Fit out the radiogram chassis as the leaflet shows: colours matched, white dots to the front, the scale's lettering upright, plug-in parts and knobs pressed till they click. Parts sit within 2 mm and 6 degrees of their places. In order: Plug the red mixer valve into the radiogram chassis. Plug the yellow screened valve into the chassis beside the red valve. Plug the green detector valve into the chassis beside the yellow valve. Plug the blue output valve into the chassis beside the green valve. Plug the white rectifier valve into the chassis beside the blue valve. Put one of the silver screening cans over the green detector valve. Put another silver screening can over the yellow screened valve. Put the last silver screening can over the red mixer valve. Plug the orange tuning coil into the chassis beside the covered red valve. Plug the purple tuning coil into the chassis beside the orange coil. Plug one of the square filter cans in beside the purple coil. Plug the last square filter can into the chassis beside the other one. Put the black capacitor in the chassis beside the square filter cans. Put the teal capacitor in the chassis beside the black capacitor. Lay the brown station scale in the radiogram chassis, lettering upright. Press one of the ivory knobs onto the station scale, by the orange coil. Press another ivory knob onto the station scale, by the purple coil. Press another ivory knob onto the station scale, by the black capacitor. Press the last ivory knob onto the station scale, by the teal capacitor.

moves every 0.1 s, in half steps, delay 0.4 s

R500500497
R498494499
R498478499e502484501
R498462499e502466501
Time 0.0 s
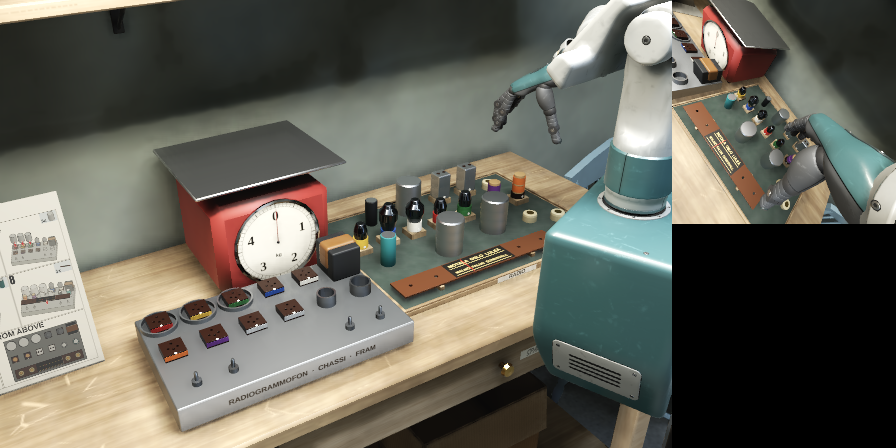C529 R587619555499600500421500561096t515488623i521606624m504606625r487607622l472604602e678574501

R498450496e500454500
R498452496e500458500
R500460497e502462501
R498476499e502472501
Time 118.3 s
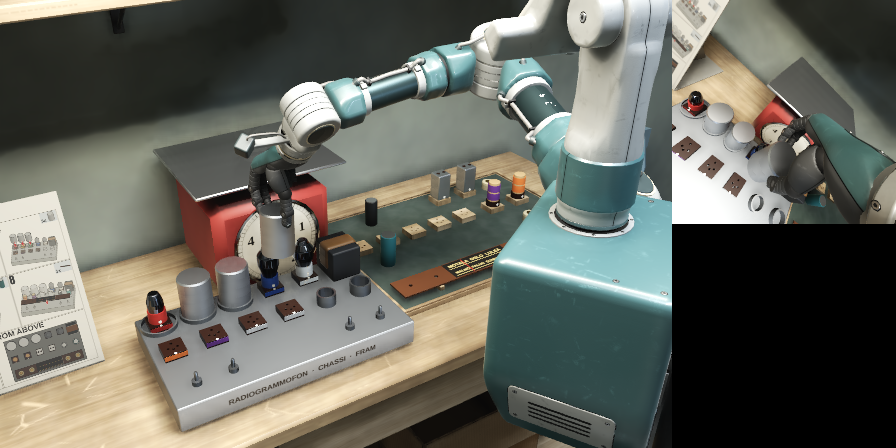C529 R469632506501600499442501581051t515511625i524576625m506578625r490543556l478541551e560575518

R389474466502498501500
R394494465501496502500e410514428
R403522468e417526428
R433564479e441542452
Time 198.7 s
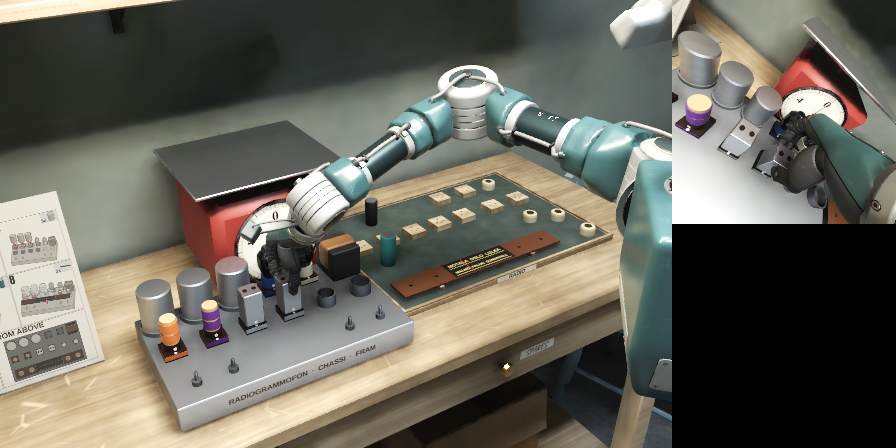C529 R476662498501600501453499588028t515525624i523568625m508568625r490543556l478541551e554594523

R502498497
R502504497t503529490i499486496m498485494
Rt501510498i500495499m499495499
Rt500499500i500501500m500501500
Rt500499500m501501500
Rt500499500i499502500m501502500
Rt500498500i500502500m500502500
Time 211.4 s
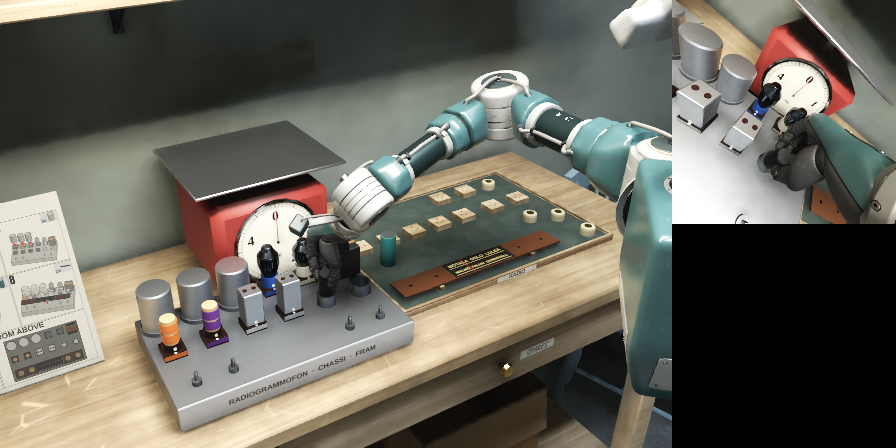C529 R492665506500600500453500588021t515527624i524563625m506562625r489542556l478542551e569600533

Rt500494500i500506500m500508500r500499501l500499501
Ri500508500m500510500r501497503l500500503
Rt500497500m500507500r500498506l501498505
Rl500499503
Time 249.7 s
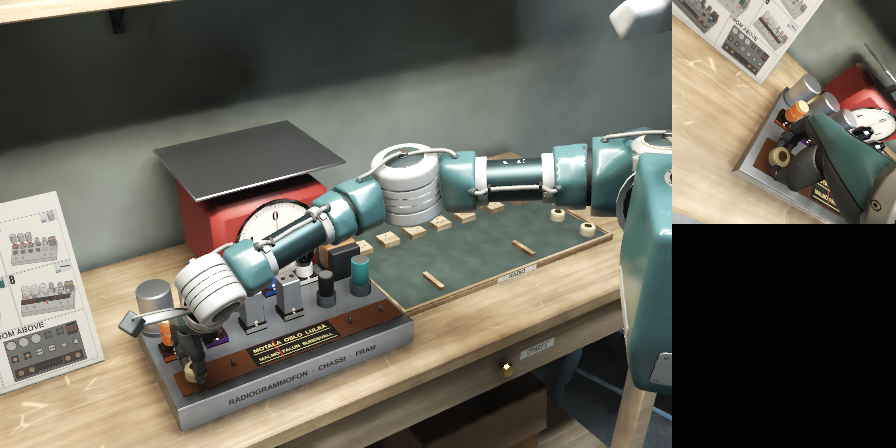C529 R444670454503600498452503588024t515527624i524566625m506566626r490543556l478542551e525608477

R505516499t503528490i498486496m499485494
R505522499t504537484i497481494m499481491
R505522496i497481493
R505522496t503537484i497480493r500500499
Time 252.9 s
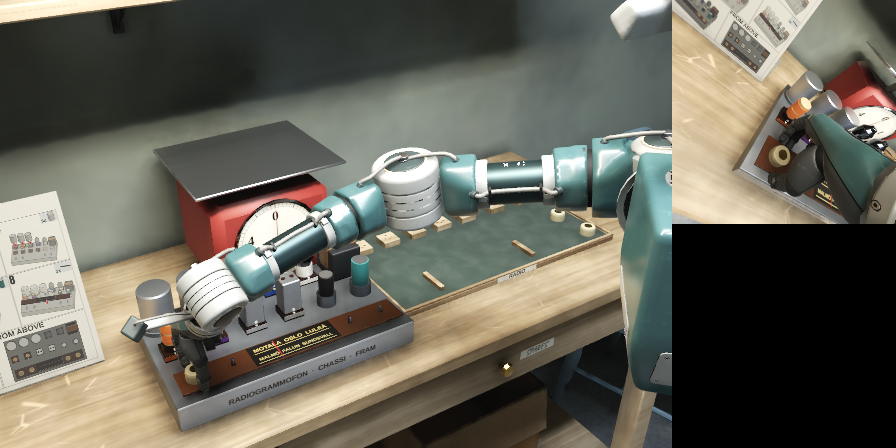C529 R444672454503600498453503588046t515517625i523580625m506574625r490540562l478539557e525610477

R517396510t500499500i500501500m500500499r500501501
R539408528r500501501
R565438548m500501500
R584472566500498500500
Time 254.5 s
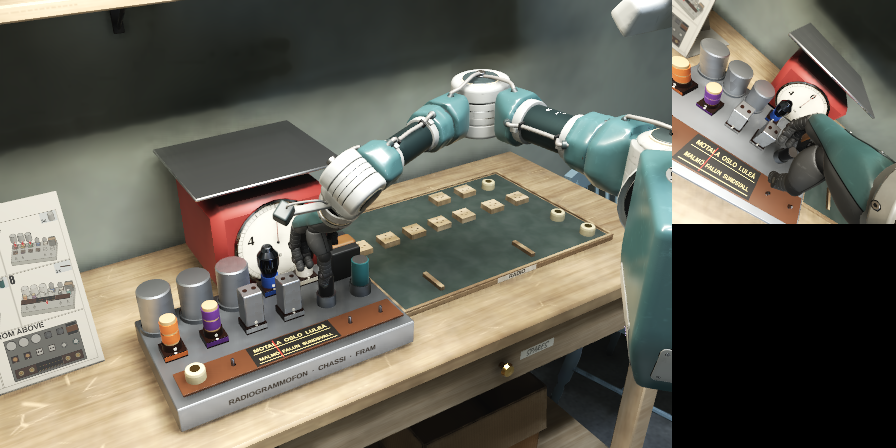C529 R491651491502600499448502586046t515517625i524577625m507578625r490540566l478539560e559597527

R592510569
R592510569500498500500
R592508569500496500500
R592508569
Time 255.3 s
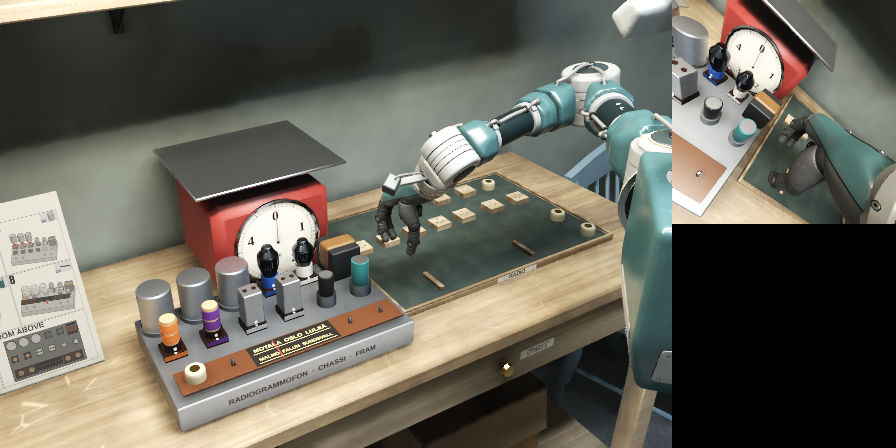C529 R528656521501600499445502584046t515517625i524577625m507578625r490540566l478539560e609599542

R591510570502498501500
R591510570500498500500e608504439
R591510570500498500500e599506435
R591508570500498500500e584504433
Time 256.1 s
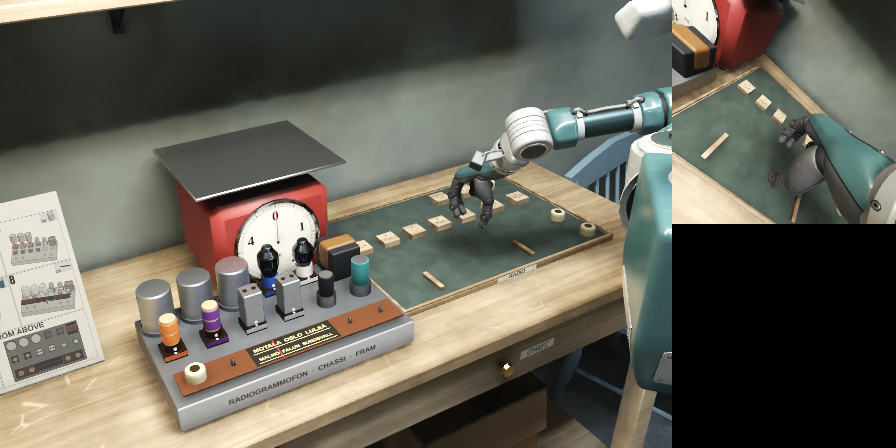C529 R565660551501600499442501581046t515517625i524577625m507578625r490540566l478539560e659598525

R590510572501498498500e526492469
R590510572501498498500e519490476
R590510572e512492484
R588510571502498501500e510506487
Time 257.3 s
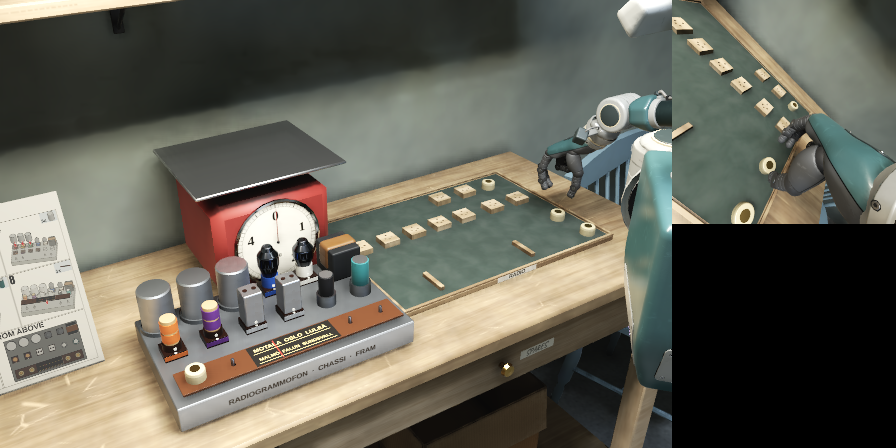C529 R620669594500600499438500578046t515517625i524577625m507578625r490540566l478539560e677598507

hold
R498498499
hold
hold
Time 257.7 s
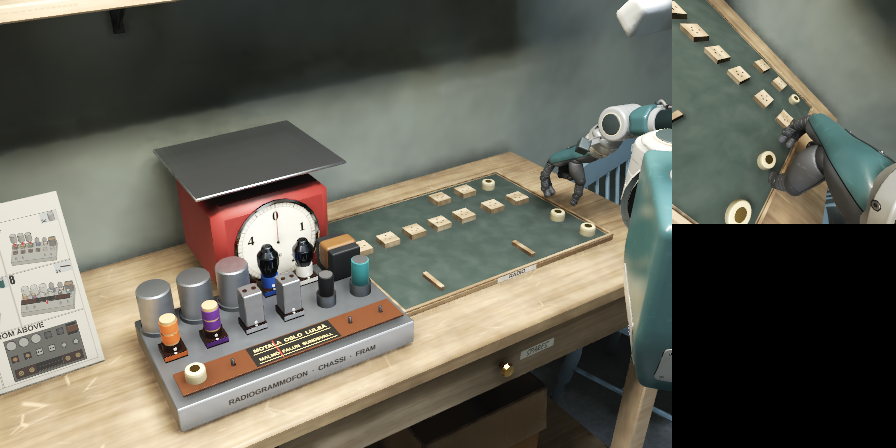C529 R621674595500600500437500578046t515517625i524577625m507578625r490540566l478539560e676601508

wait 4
R493516496
R491532495
R491540495
R495534497t500503500i500497500m500498500
R497528498t500505500i500495500m500495500
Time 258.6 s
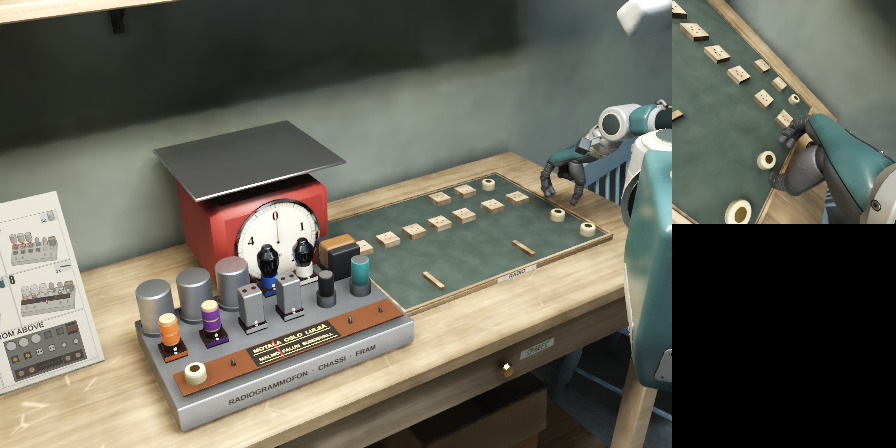C529 R621674595500600500437500578046t515517625i524577625m507578625r490540566l478539560e676601508

R499520497t500505500i500495500
R499512497t500505500i500495500m500495500
Rt500504500i500495500m500495500
Rt500504500i500495500m500495500
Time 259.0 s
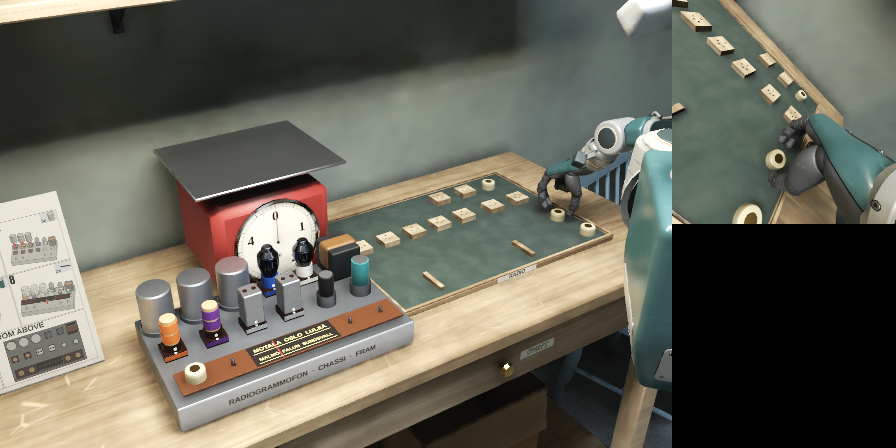C529 R620682594500600500437500578043t515518625i524576625m507576625r490540566l478539560e674603509

R497498498t499504500i500495500m500495500
Rt499505500i500495500m500495500
Rt499500500i500495500m499500500
Rt501505498i499498499m500499499r500500499l500500499
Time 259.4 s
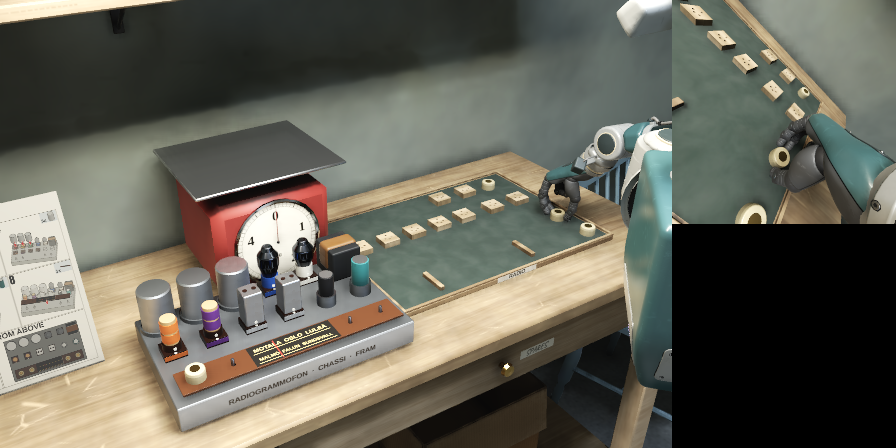C529 R620684594500600500437500578031t516524625i524569625m507570625r490540566l478539560e674604510

Rt502511497i499497498m500496498r500500497l501500498
Rt502514496i499497498m500495498l501500497
Rt501509498i499496499m500496499r500500497
Rr500500497l501500497
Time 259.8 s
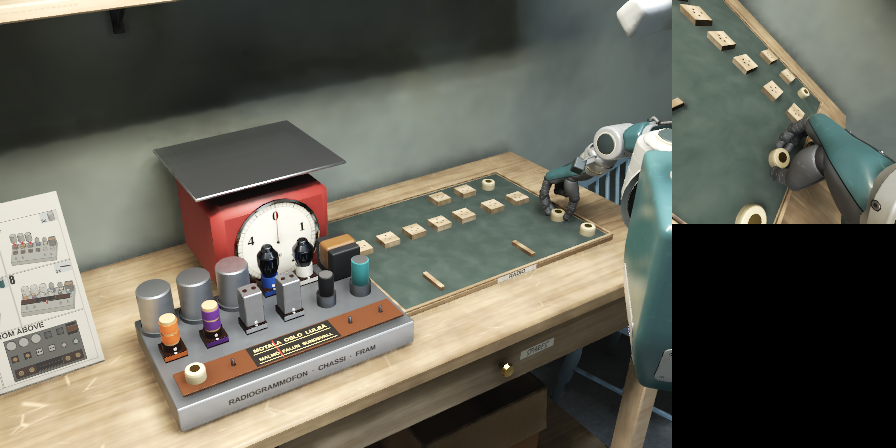C529 R620684594500600500437500578027t514524625i524565626m506567625r490540566l478539560e674604510

Rr500500497
R497498498t500509498r500500497l501500498
R495498497i500495499m500495498r500500497l500500498
Rl500500498
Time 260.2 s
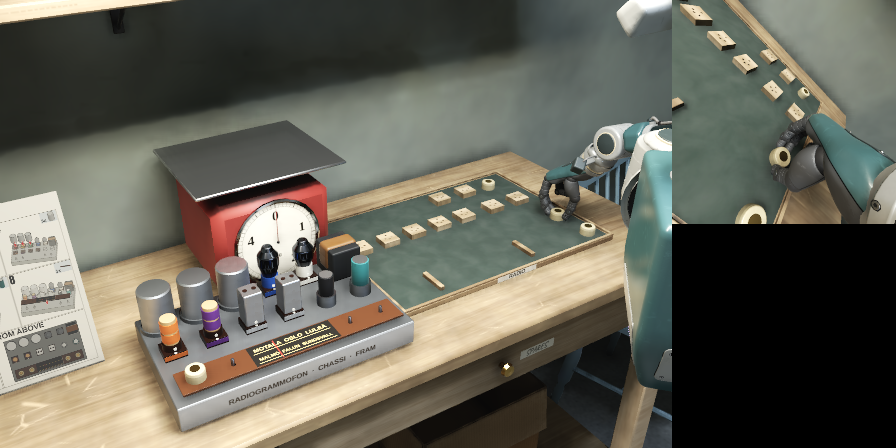C529 R620684594500600500437500578025t515527624i524566625m506567625r490540563l479539557e674604510

R495498497502498501500r499501498l500500498
Rt501510498i499495499r499501498l500501498
R497500498500500500500
R496494495t501511498r500501499l500501499
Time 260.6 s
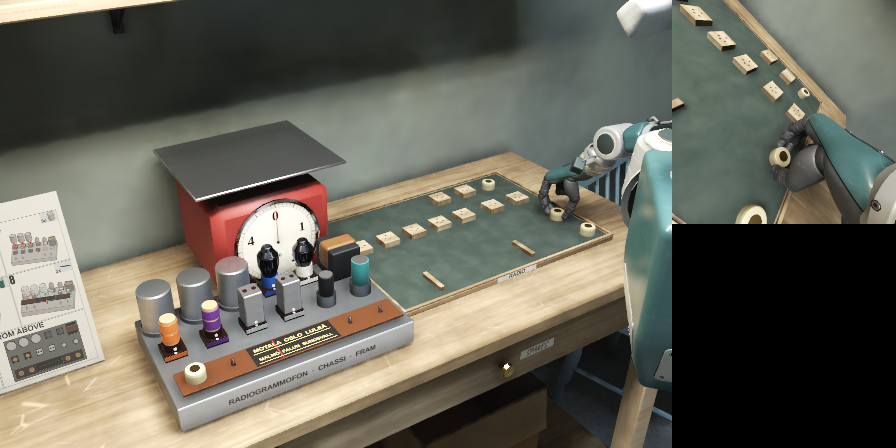C529 R620684594500600500438500578025t515527624i524566625m506567625r491540559l479539554e674604510

R488482488l500501499
R471470474m499495499r500502499
R444470450500502500500i499494498l500501499
R421474432t501512497m500494498e501470503
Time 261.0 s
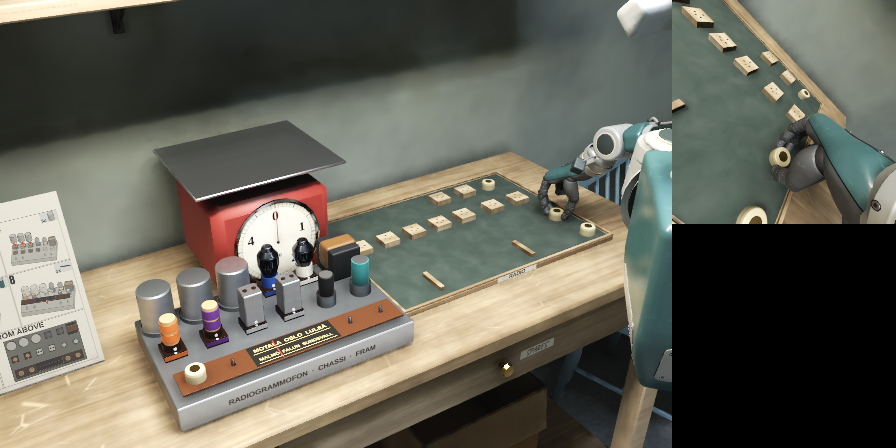C529 R619684594500600500437500578025t515527624i524566625m507567625r490541557l479540552e674605510

R410478424499502502500m500494498
R410478424
R410476424499504502500
R412476422
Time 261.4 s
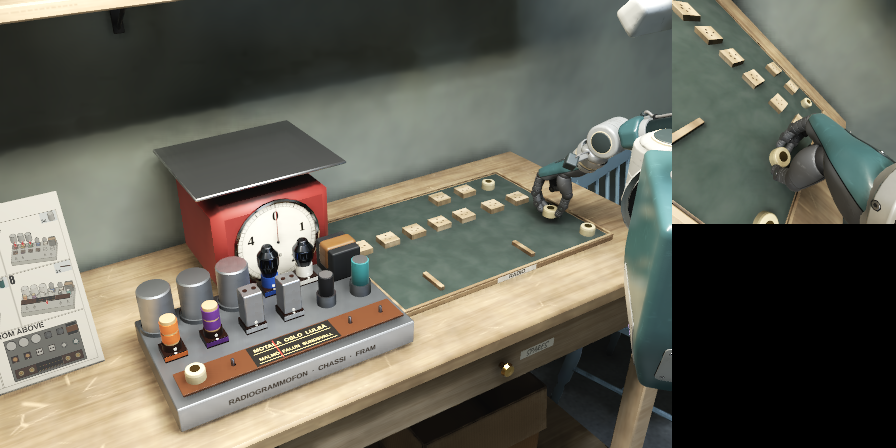C529 R612679588500600500438500578024t515527624i524566625m506567625r490542556l478541551e675599509

R412476422e485524517
R412478425500502500500
R412478425500504500500
R412478425
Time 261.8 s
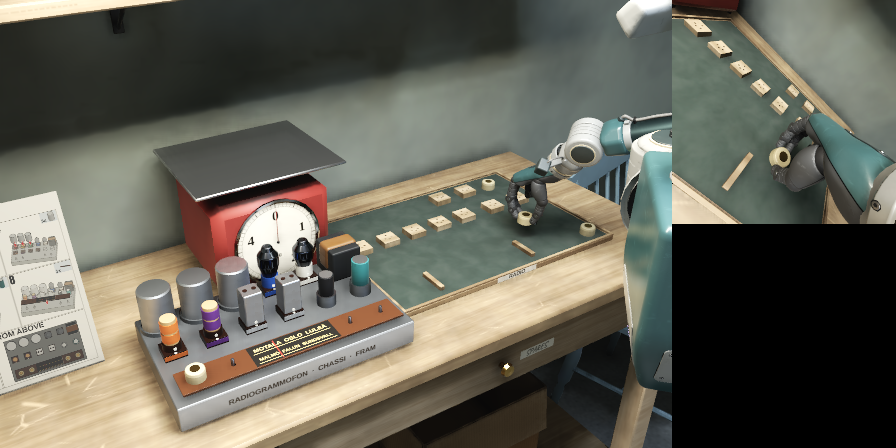C529 R594674573500600500439500580024t515527624i524565625m506567625r490543556l478542551e675597509

R411478422497502501500
R413478423497502501500e435512554
R412476425500502500500
R414476426500502500500
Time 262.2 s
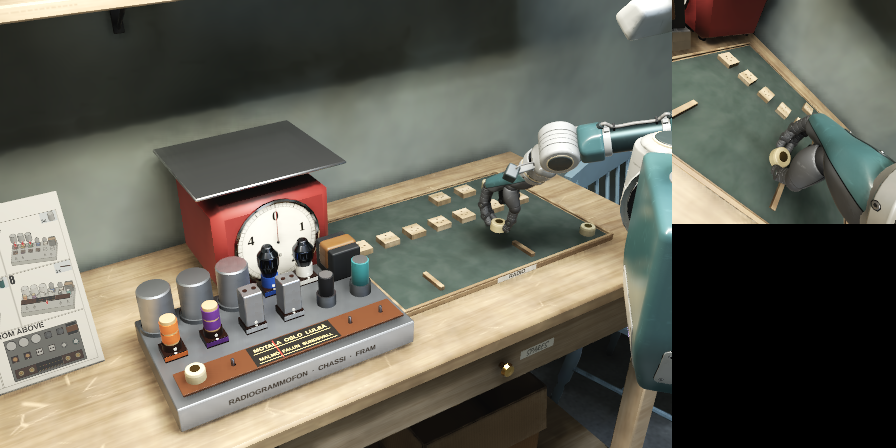C529 R577670558500600501441499581024t515527624i524565625m506567625r490543556l478542551e671602514

R412478425500502500500
R412478425498504499500
R412478425
R413478427500502500500
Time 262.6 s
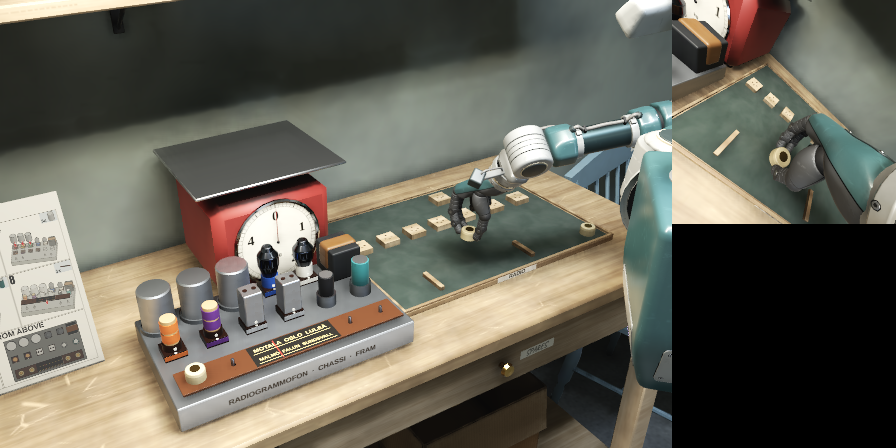C529 R559665543500600500442500582024t515527624i524565625m506567625r490543556l478542551e658603525

R413478427500502500500
R413478427500504500500
R412478429e361472506
R412478429500502500500e364470494
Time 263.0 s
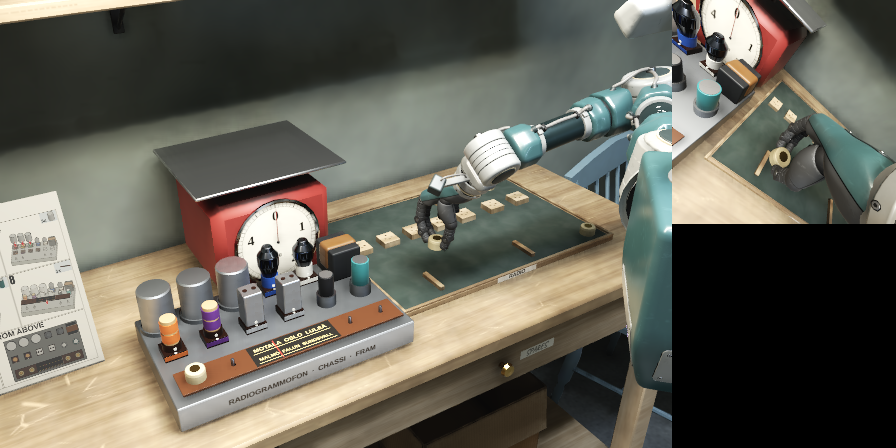C529 R541661528500600500444500583024t515527624i524565625m506567625r490543556l478542551e635600538

R414476430500502500500e370472481
R413476427500504500500e373476471
R412476429
R412476429499502502500
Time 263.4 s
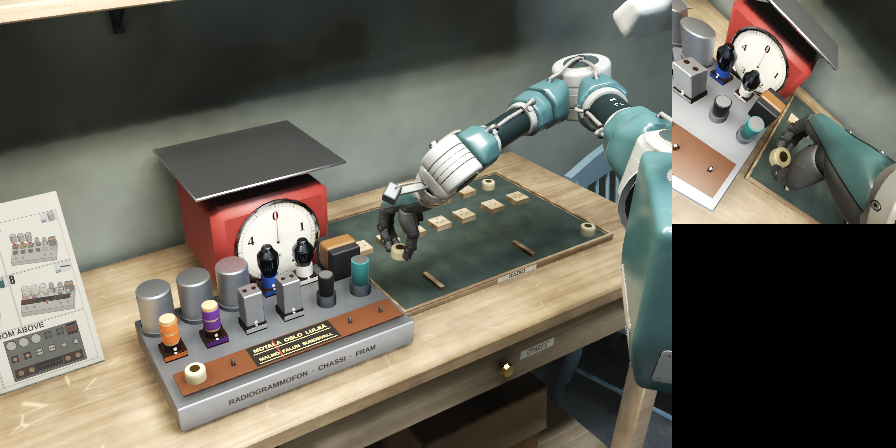C529 R523656514500600500446500584024t515527624i524565625m506567625r490543556l478542551e605596542

R412478429499502502500
R412476429
R412476429502502501500e403484436
R412476429502504501500e409484430
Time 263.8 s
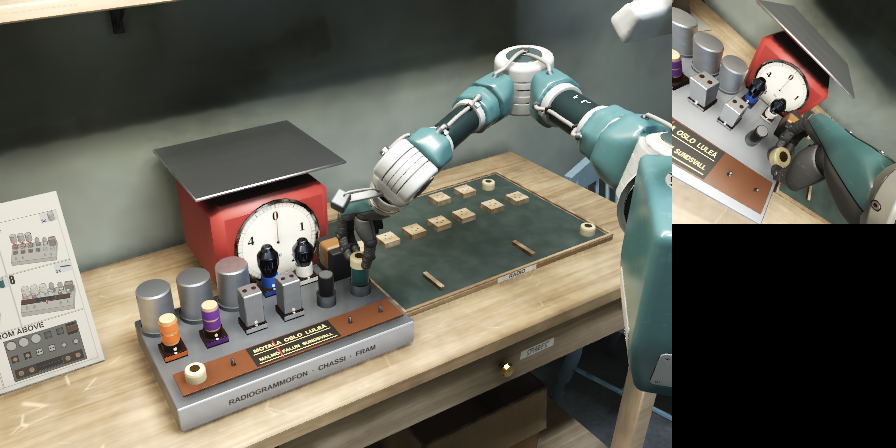C529 R504652499501600500448500585024t515527624i524565625m506567625r490543556l478542551e578590537

R412476429e417490428
R412478429499502502500e423494422
R412478429501502503500
R414486430502504501500
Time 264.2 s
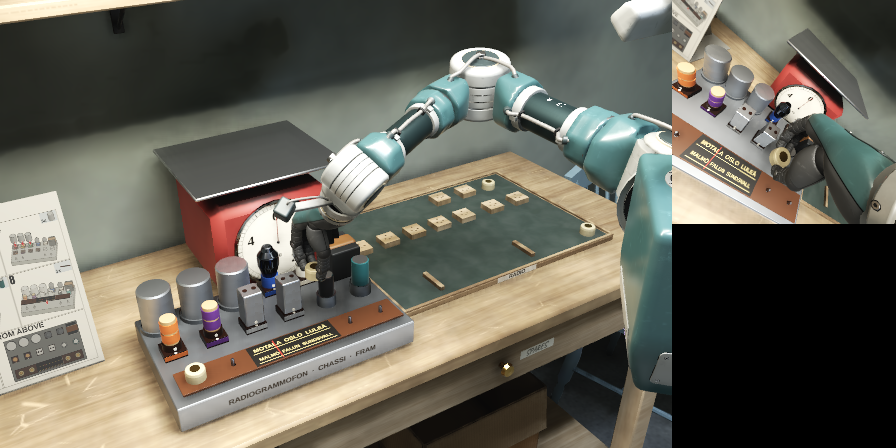C529 R486647485501600500449500586024t515527624i524565625m506567625r490543556l478542551e558588525

R419512433
R432546446
R459580467e470546452
R485594486e483548474
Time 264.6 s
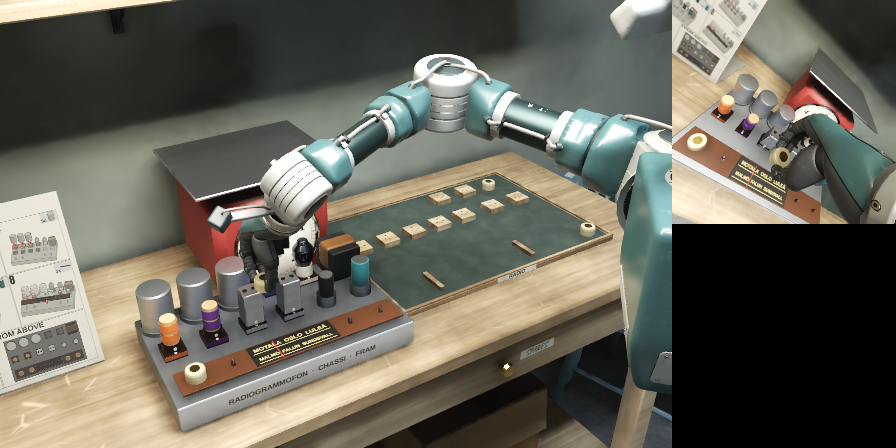C529 R468643471500600500451500587024t515527624i524565625m506567625r490543556l478542551e541585509

R499582497
R502556497
R502526497
hold
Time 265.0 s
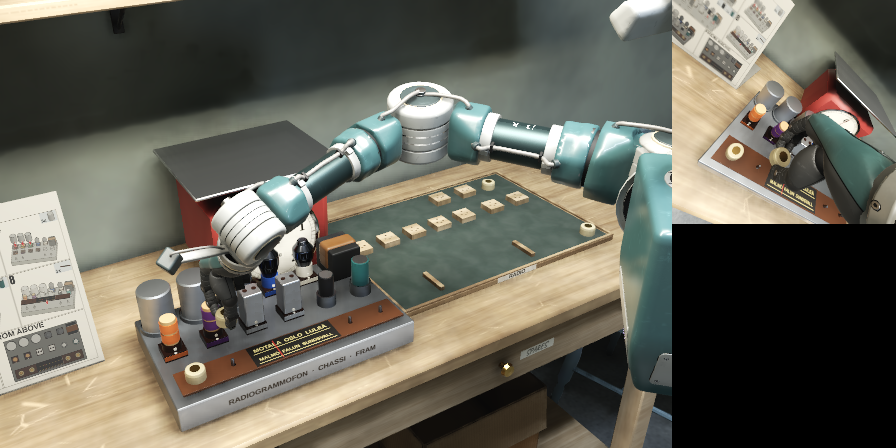C529 R456654462501600500452500588024t515527624i524565625m506567625r490543556l478542551e531591494

hold
hold
hold
hold
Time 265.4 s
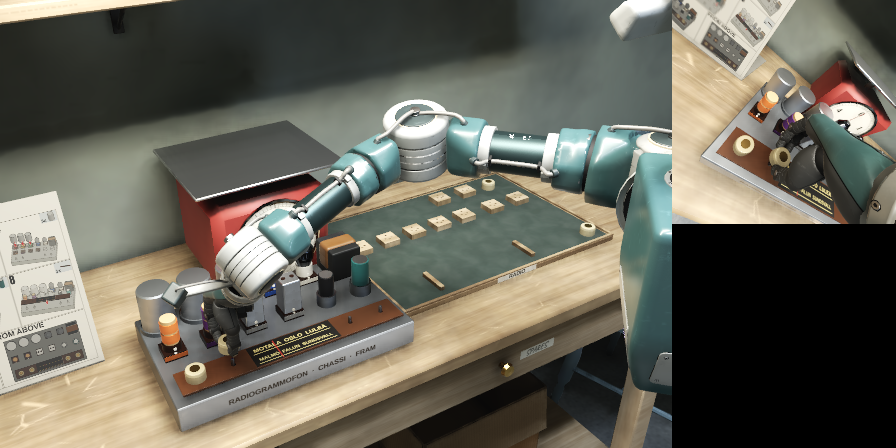C529 R455664461500600500452500588024t515527624i524565625m506567625r490543556l478542551e530598492

R504500500
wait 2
R502498497
hold
Ri499495499
hold
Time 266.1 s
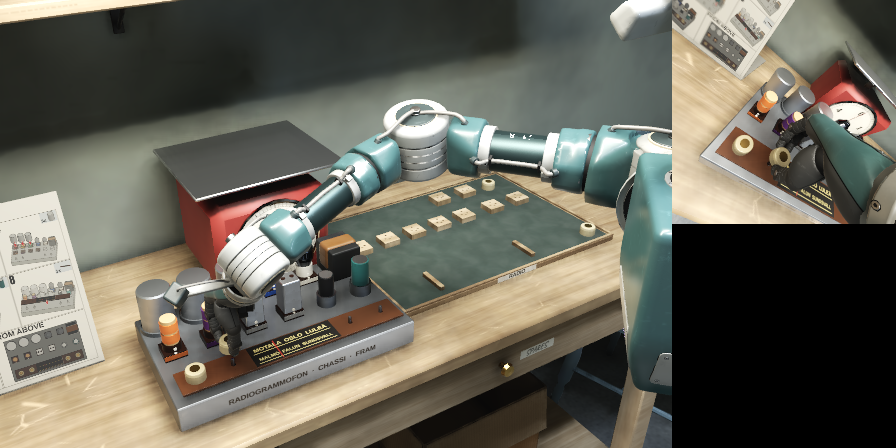C529 R456664462500600500452500588024t515527624i524565625m506567625r490543556l478542551e530598493

hold
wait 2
R503510495
R503518495498500499500
R503524495
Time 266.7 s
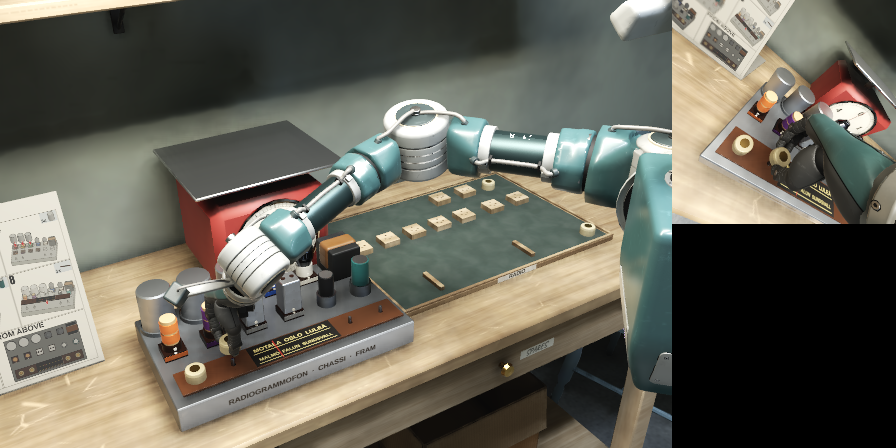C529 R456664462500600500452500588024t515527624i524566625m506567625r490543556l478542551e530598493

R503520495
R505520496
R502516497
R501510498
R502504497
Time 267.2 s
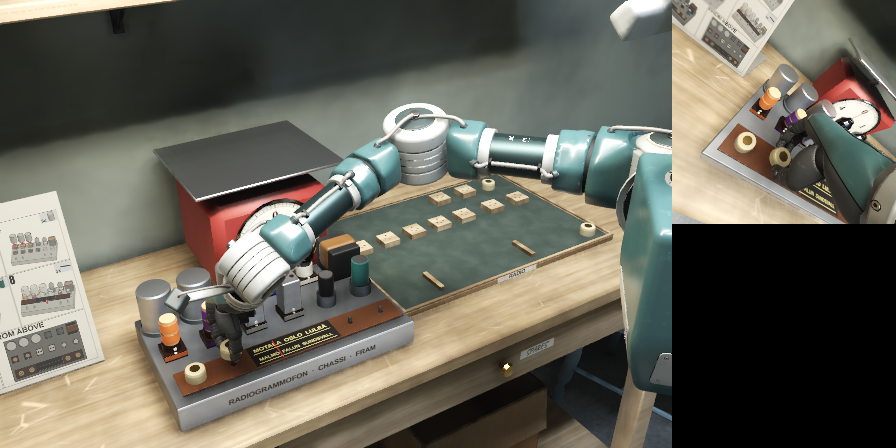C529 R456667461501600499452501588024t515527624i524566625m506567625r490543556l478542551e530599492

hold
hold
hold
hold
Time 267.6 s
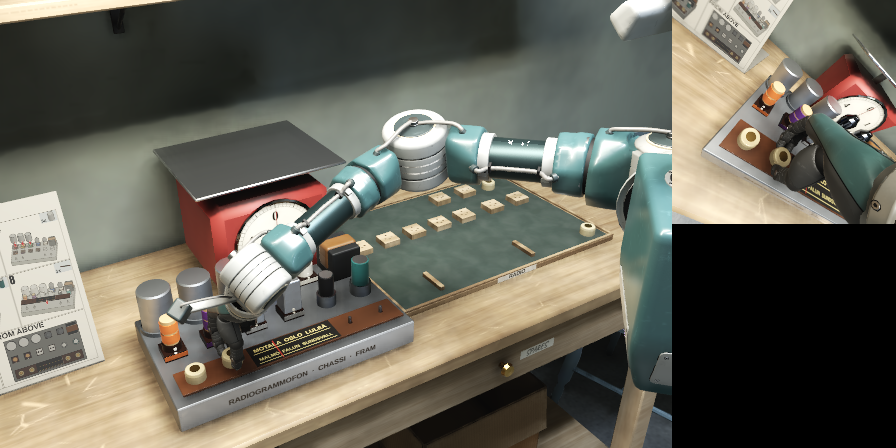C529 R456670461501600499452501588024t515527624i524566625m506567625r490543556l478542551e530602492

hold
R503500495
hold
R503500495501500498500
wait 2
R502508497t502521493i499490497m500489495r500500501l500500501
R502516497t503533487i498483495m499483493
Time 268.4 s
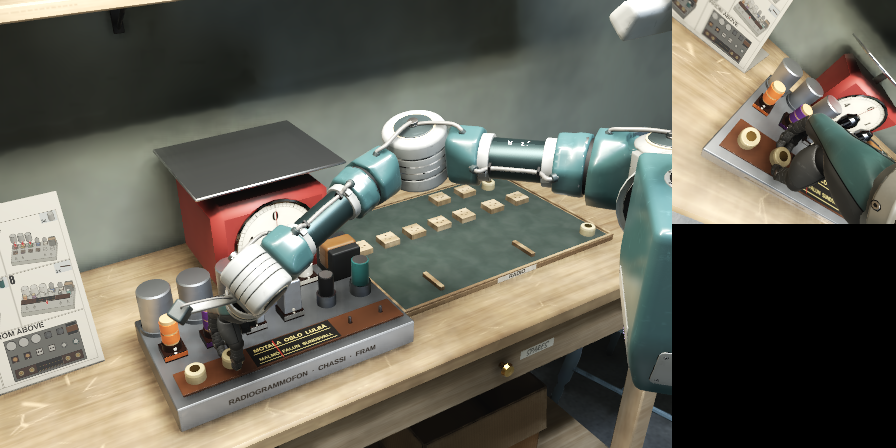C529 R456670461501600500452501588024t515527624i524566625m506567625r490543556l478542551e530602492

R502522497t504535485i498482494m499481492
R505522496t504535485i497482494r500500499
R504522498i497482494m500481492l501500499
Rr500501499
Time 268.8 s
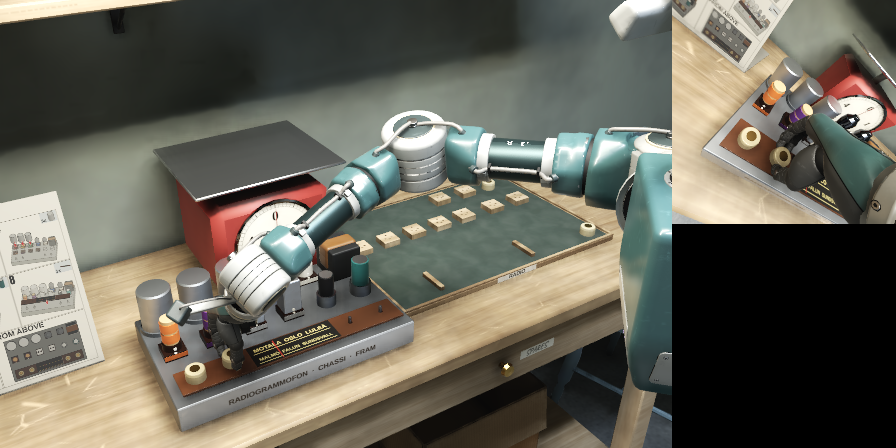C529 R456671461501600500452501588024t515528624i524566625m506567625r490543556l478542551e530602491

R505512496t504535484m501482493
R505506496e498496496
R504504498
hold
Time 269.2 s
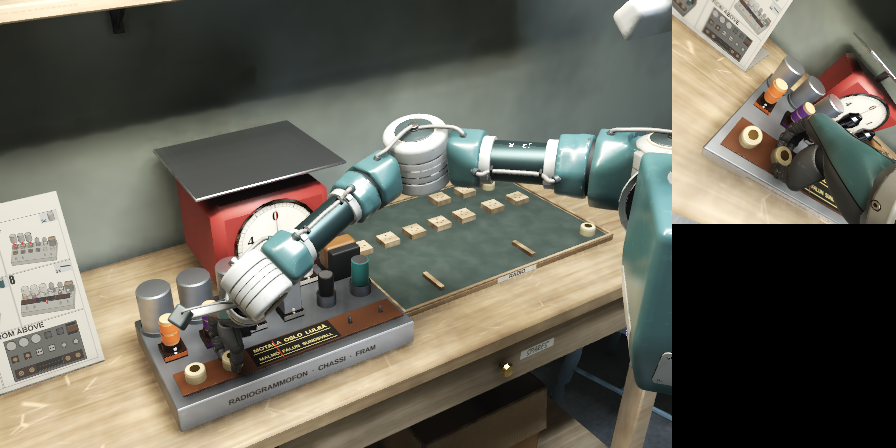C529 R456672461500600500452500588021t515530624i524565625m505566624r490542556l478542551e530603491

hold
R503496495
R503488495
R502488497
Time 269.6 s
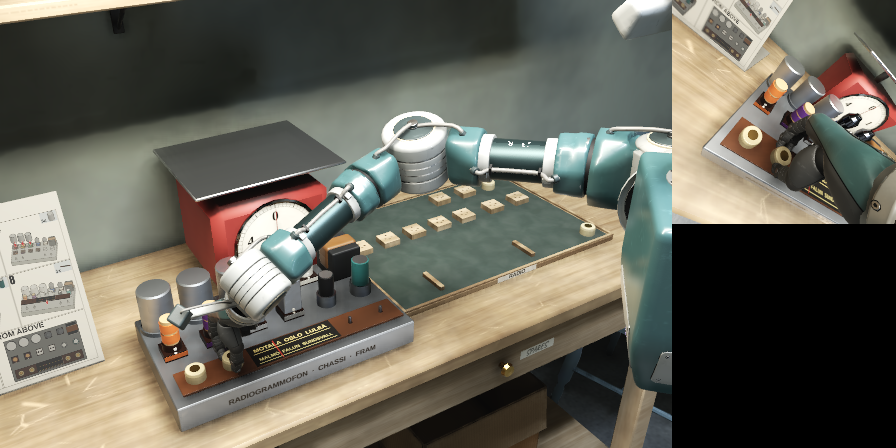C529 R456672461501600500452500588021t516530624i524565625m507567625r490543556l478542551e529602491

hold
hold
R502496497
R502502497t503527489i498485495m499485494
R503504495t501510498i499495499m500495499
